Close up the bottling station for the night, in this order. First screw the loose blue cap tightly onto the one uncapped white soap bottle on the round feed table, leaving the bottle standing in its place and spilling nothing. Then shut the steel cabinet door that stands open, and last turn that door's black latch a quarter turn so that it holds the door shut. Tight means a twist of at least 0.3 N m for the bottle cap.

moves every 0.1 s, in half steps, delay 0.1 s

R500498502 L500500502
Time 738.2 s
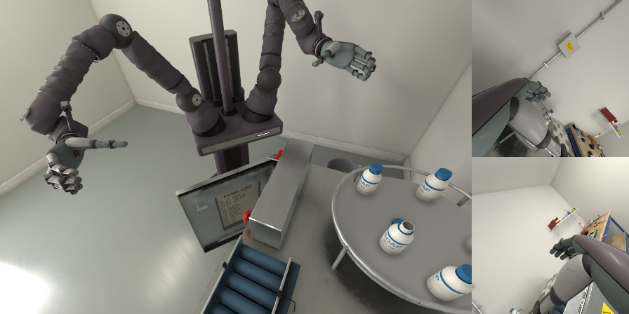C543 R416572334596503473475475407114t515476637i521609641m504609641r487610636l472611618e397536445 L563561398465505406406498535114t515524637i521391641m504391641r487390636l472389618e541540545

Lm500502500
Li498500500m500520499r500512501l500503502
Li496500500m500552482r501549491l498528508
L502498502i495500500m502565459r502571464l501567494
Li496500500m503548445r504558438l505575459
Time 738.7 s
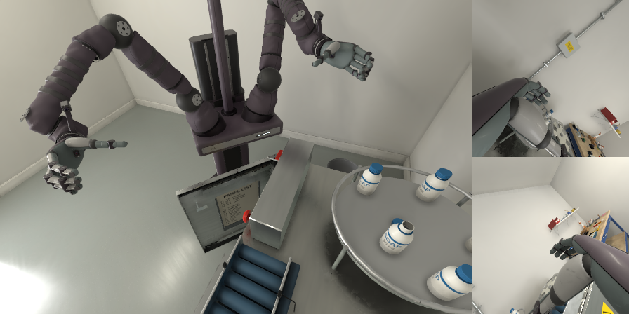C543 R416572334596503473475475407114t515476637i521609641m504609641r487610636l472611618e397536445 L563561398465505406406498535106t515524637i519391641m504417637r488410636l471398622e541540545

Lr502527452l506544439
Lr502505473
Lm500501494r500500491l502498484
Ll501499495
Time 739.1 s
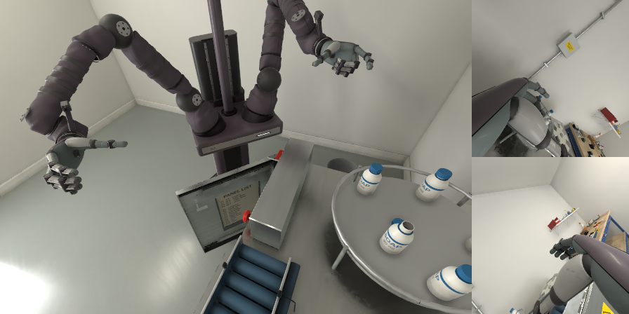C543 R416572334596503473475475407114t515476637i521609641m504609641r487610636l472611618e397536445 L563561398465505406406498535082t515525637i515391641m507465582r491468575l476470568e541540545

hold
Ri501500500r500488501l500497502
Ri502500500m501500500r501451491l498472508
Ri502500500m502500500r502429464l501433494
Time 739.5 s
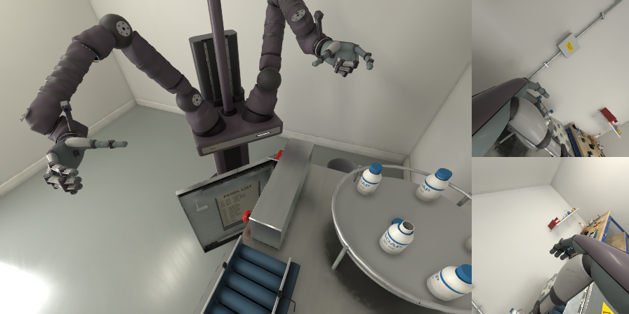C543 R416572334596503473475475407114t515476637i522609641m504609641r487601637l472608620e397536445 L563561398465505406406498535082t515525637i515391641m507465580r491468571l478469563e541540545

Rm502500500r504442438l505425459
Ri501500500r502473452l506456439
hold
Rr501499492l501503482
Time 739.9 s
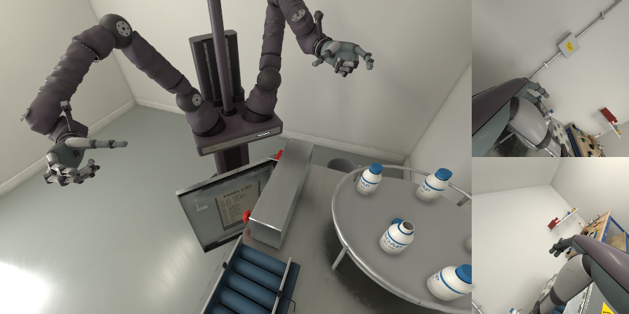C543 R416572334596503473475475407114t515475637i524609641m506609641r491532577l476529573e397536445 L563561398465505406406498535082t515525637i515391641m507465580r491468571l478469563e541540545

Rr500501494l501501495
R502492502r500501495 L500494502
R502478502e500482500 L500480502e500482500
R502460502e500464500 L500462502e500464500
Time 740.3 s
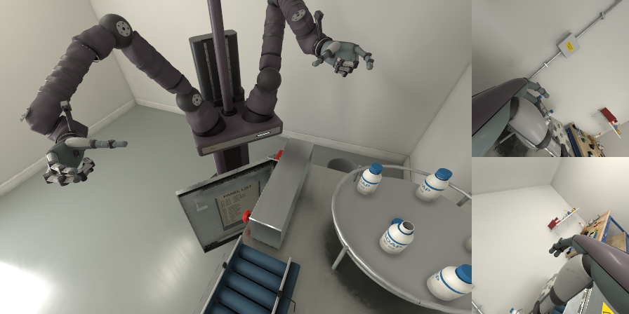C543 R416572334596503473475475407114t515475637i524609641m506609641r491532571l477531563e397536445 L563561398465505406406498535082t515525637i515391641m507465580r491468571l478469563e541540545

R500446502e500448500 L502446502e500448500
R502442502e500444500 L502442502e500444500
R502450502e498446498 L502450502e504446500
R502466502e498462496 L500466502e506462499
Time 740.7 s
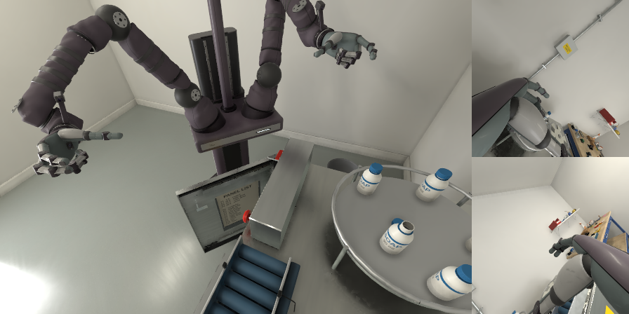C543 R416565334596503473475475407114t515475637i524609641m506609641r491532570l477531563e397529445 L563554398465505406406498535082t515525637i515391641m507465580r491468571l478469563e540533545

Le504480500
hold
hold
R506498503496496502500t500502501i500498500m500498500 L507492489504502498500t500498501i500503500
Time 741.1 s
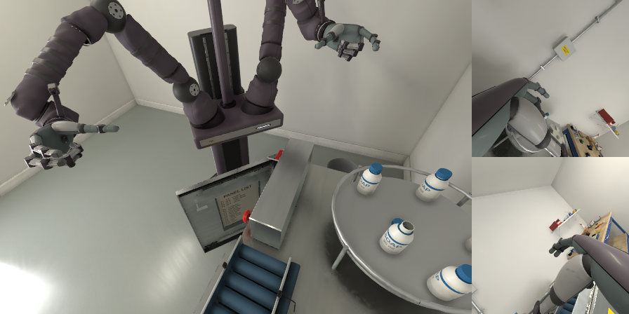C543 R416561334596503473475475407114t515475637i524609641m506609641r491532570l477531563e397525445 L563550398465505406406498535082t515525637i515391641m507465580r491468571l478469563e541528545

R514498503492492505500t500511502i500488500m500488500 L514486475508504495500t500489502i500512500
R524500504487486509500t500511502 L523478453515506490500i500512500
R533502505485480514500t500513501i500489500m500488500 L528474439521508488500t500487501i500512500
R539504506482478516500t500513500i500488500m500488500 L533472426524510483500t500486500i500512500
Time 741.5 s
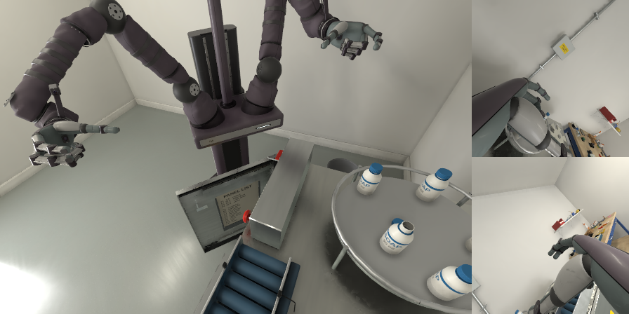C543 R418561335597505478480470407097t515486639i524598641m506598641r491532570l477531563e396526443 L565548394463511408407500537065t515514639i515402641m507465580r491468571l478469563e538524538

R543504508480474516500t500512500i500488500m500488500 L536478416526512483500t500487500i500512500
R547502507478472518500t500511500i500488500m500488500 L539484410528512481500t500489500i500512500e478458378
R551504509476470519500t500512500i500488500m500488500 L543492407530512481500t500488500i500512500e498468380
R551502509476470519500t500511500i500488500m500488500 L543506407530512481500t500489500i500512500e521478387
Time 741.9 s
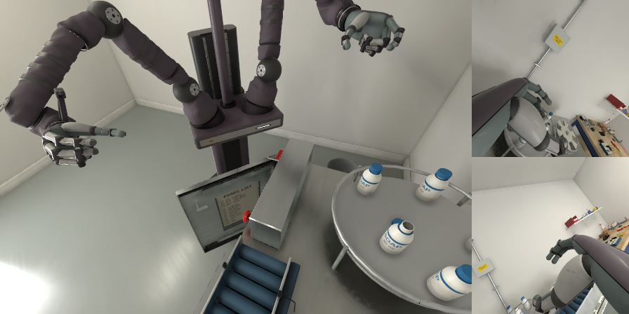C543 R424562336599511489495460409070t515500640i524585641m506585641r491532570l477531563e395528439 L570545382459526413410503543044t515500640i515416641m507465580r491468571l478469563e534517523

R551502511474470519500t500508500i500495500m500495500 L543520407530512483500t500492500i500506500e544488395
R547500509478474518500t500505500i500495500m500495500 L538524420527510485500t500495500i500505500e551496412
R537502508483480514500t500499500i500496499m500497499r500500499l500500499 L528520443519506488500t500503500e544502441
R525500508489486509500t500496500i500497500m500497500r501500500l501500500 L519514466511504491500t500497499i501513497m500500498r500500498l500499498
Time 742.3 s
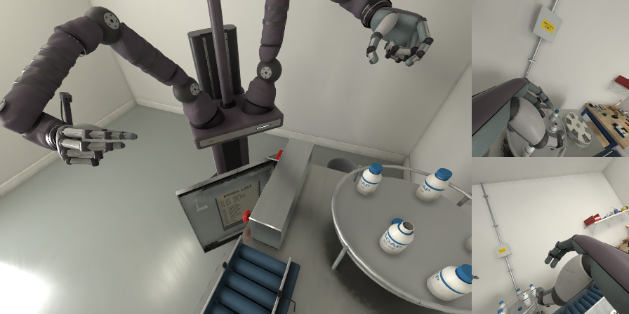C543 R433564338597523505517447417047t515512640i524573641m506573641r491532570l477531563e394530434 L577549365457548423414503551026t515488640i515428641m507465580r491468571l478469563e541515503

R515498509493490507500t500501500r500500501 L510510481505502493500t499500500i500501500m500499500r500500499l500499500
R511498507494494505500t500507499i500496499m500496499r500500499l500500499 L509510485504502496500t500498500m500500501
R513498505494494505500t500503500i500501500m501500500r499500500l499500500 L508512483506502497500t500495500i500502500m500500501l500501500
R515500505494494505500t500505499i500498499m500497499r500500499l500500499 L508514483506502497500t500499500i500499500r500500501l500501500
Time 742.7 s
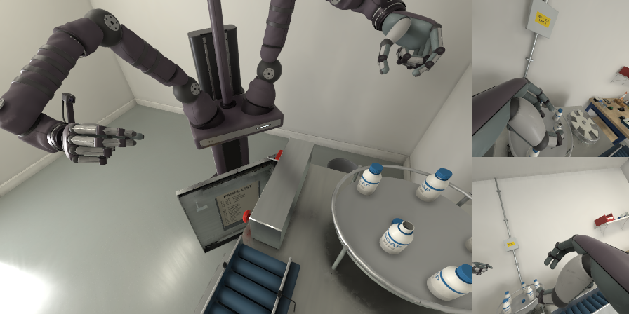C543 R436564339596527509523444420041t515514639i524569640m506570640r491532570l478531562e395531432 L579552361457553426415504552025t515488640i515430640m507465580r491468569l478468563e545515499

R515498505492492505500t500498501i500502501m500502501r500500501l500500501 L508514483506502495500i500498500
R513498505492492505500t500498500 L508514483506502495500e535508488
R513498505494492505500 L509512485506502495500
R515500505494494505500t500499500 L511504489e552514501
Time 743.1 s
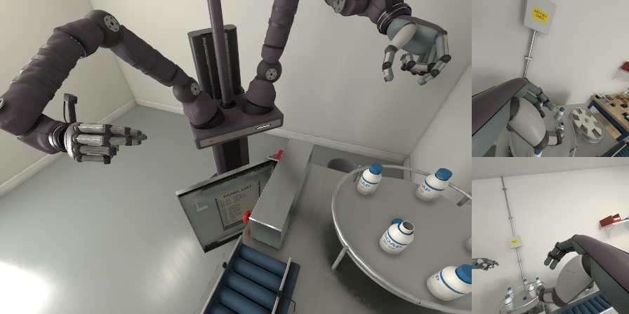C543 R438564339595530512528442424044t515513640i524571641m506571641r491532570l478531563e395531431 L580554357458557429416504554024t515486639i515430640m507465580r491468570l478469562e550517497

R515500505494494505500 L513502491504502498500e561520506
R517498506492492505500 L510512483506504495500e576528498
R529498507487484509500 L514538462511506491500e604546475
R543500510480476516500 L520564440519508488500e625566445
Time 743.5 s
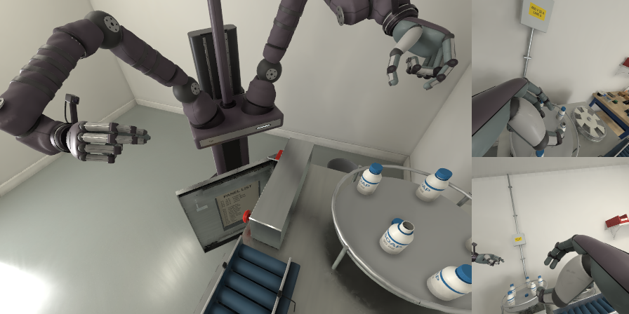C543 R440565340593533515533440427044t515512640i524571641m506571641r491532570l478531563e395532429 L582556355458560432417504555024t515486639i515430640m507465580r491468570l478469562e562521497

R560502512474468521500 L526586421523510486500e624578417
R570504515470462525500 L531604412526510483500
R576504516467460527500 L529616413526512481500
R578502520465458530500 L530626417526510481500
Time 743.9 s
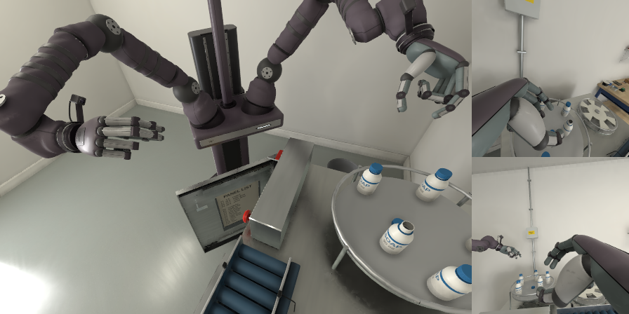C543 R448566341586544524549436441044t515512640i524571641m506571641r491532570l478531563e397533426 L586568344459570441420503559024t515487639i515430640m507465580r491468570l478469562e578531487

R578502520463456530500 L528630421524510483500
R581502522463456528500 L525630427522508484500e535588392
R581504522463456528500 L519626434519508486500e526584403
R583504522465456528500 L512618444515506488500e516574418
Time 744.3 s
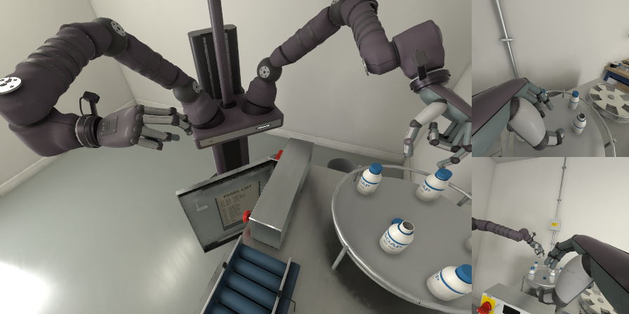C543 R462568345568566533573438473044t515512640i524571641m506571641r491532570l478531563e404535419 L591593329464582457424501565024t515487639i515430640m507465580r491468570l478469562e588549464

R583504524465456530500 L504610457509504493500e510560437
R583504524463458530500 L495602470506502495500e507550453
R583506526463458530500 L490592481
R583506526463458528500 L489580487
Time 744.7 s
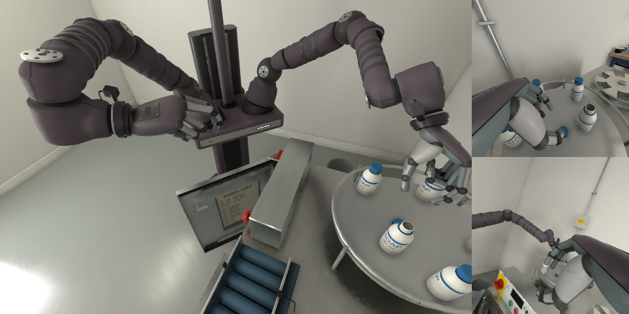C543 R475570348547582532586449505044t515512640i524571641m506571641r491532570l478531563e413535414 L592612322466586463426500567024t515487639i515430640m507465580r491468570l478469562e590557455

R583506528465456528500 L489566491
R583506528465456530500 L491548493
R583506528463456530500 L494532497
R581508530463456530500
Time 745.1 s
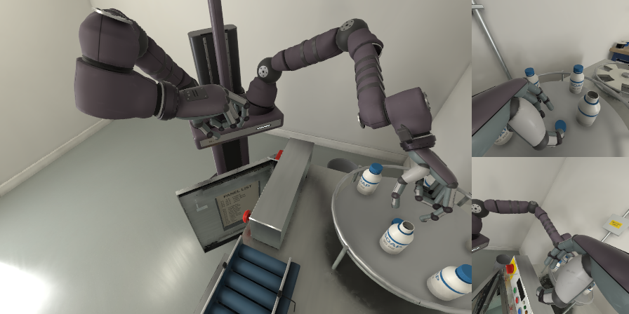C543 R486572351528593525588465532044t515512640i524571641m506571641r491532570l478531563e421535412 L591622320466587463426500567024t515487639i515430640m507465580r491468570l478469562e590560453

R577508530465458528500
R571508527468462525500
R559506522474468521500
R544506518479476514500
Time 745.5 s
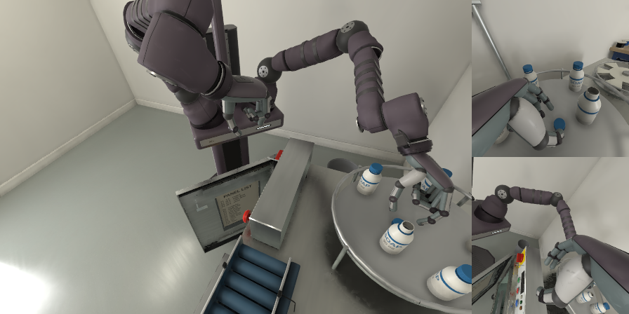C543 R498574355508599509581488558044t515512640i524571641m506571641r491532570l478531563e433534411 L591624320466586463426500567024t515487639i515430640m507465580r491468570l478469562e590561453

R527504513487484509500
R513500509492492505500
hold
R498498502
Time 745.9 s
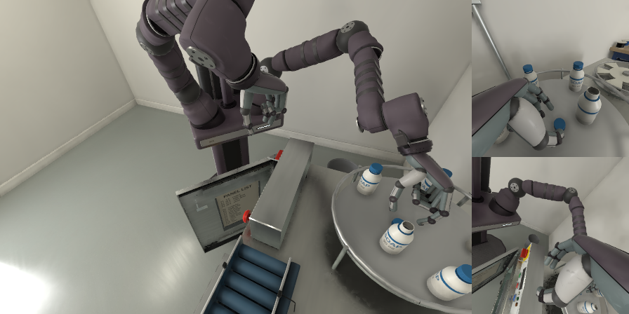C543 R504575357500600501574500567044t515512640i524571641m506571641r491532570l478531563e439534412 L591624320466586463426500567024t515487639i515430640m507465580r491468570l478469562e590561453

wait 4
R496498504 L496496504
R494498505
hold
hold
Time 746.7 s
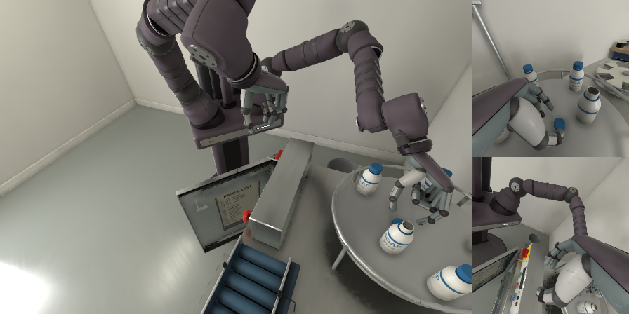C543 R504575357500600500574500568044t515512640i524571641m506571641r491532570l478531563e439534412 L590624320466586463426500567024t515487639i515430640m507465580r491468570l478469562e590561453

hold
L496502498
L492508497
L485520493
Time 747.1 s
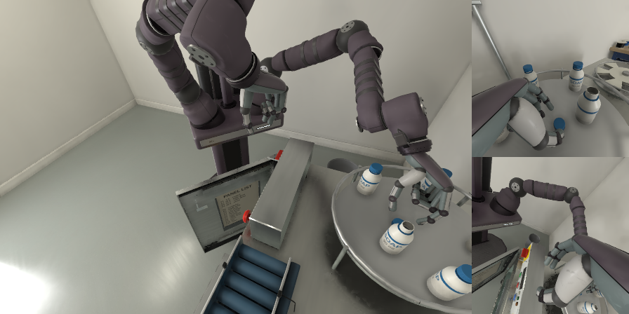C543 R504575357500600500574500568044t515512640i524571641m506571641r491532570l478531563e439534412 L590625320466586463426500567024t515487639i515430640m507465580r491468570l478469562e590561453

L483528492
L483530494
L489528495t500495500i500504500
L494520499
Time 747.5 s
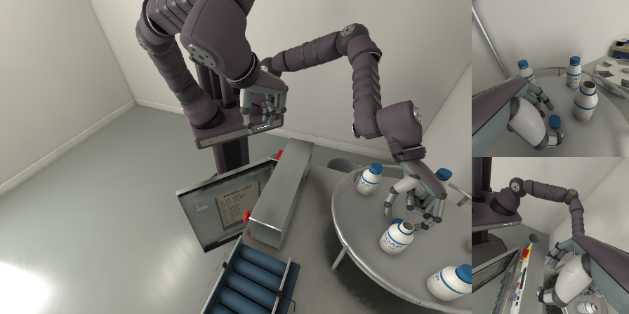C543 R504575357500600500574500568044t515512640i524571641m506571641r491532570l478531563e439534412 L588629319466586463426500567023t515486640i515430640m507465580r491468570l478469562e590563451

L496514500t500495500i500504500
Lt500496500i500504500
L498502502t500496500i500504500
Lt500496500i500504500
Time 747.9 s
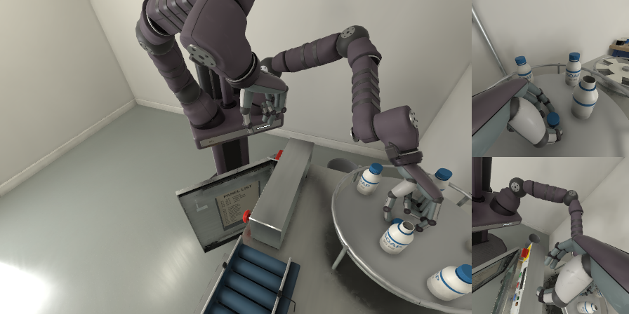C543 R504575357500600500574500568044t515512640i524571641m506571641r491532570l478531563e439534412 L588631318466586463426500567014t515480640i515436640m507465580r491468570l478469562e590564450

Lt500496500i500504500
Lt500496500i500504500
Lt500499500i500501500
L498494502t500493498i500507497m500500499r500500498l500499499
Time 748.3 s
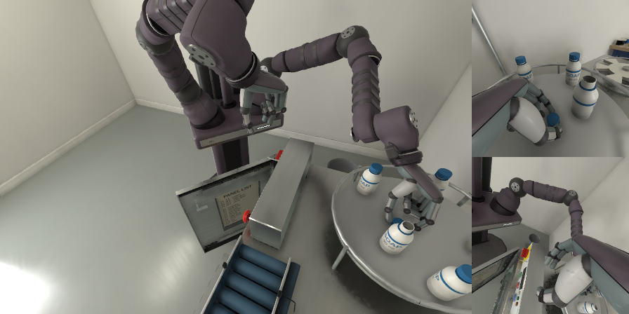C543 R504575357500600500574500568044t515512640i524571641m506571641r491532570l478531563e439534412 L588631318466586463426500567011t515477640i515438641m507465580r491468570l478469562e590564450

L498486502t501485496i502514494m500500496r500500496l500499497
L498472502t501481495i502518493
L496460502500498500500t501488497i502511496m500500496r500499496l500499497
L494444501500490500500t501492499i501508498m500500496r500499496l500499497e490482501
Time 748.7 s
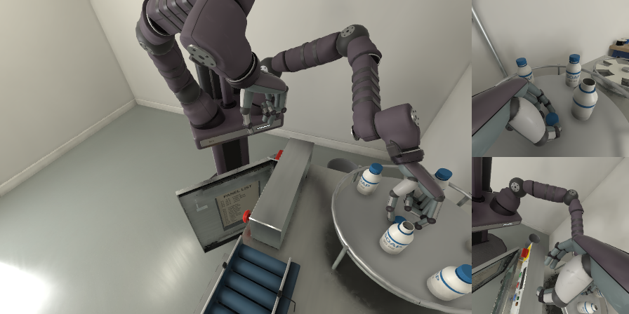C543 R504575357500600500574500568044t515512640i524571641m506571641r491532570l478531563e439534412 L588628318466586463426500567008t515475639i516440639m507465575r491468566l477467559e590563451

L492432501500480500500t501492498m500500496l500499497
L488420501500468500500t501491498i500509497m500500496r500499497l500499497
L482414502500456500500t501489498i500511497m500500496r500499497l500499497
L478412500500448500500i500512496m500500496r500499497l500499497
